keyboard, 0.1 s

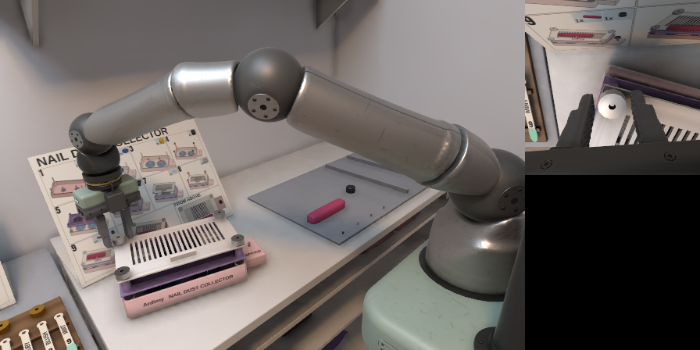R -322 385 614, -1 100 0, 70 0 71, 35. Base. Camera 492, -2 39 92, 100 5 0

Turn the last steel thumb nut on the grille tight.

> r1 s1 q12
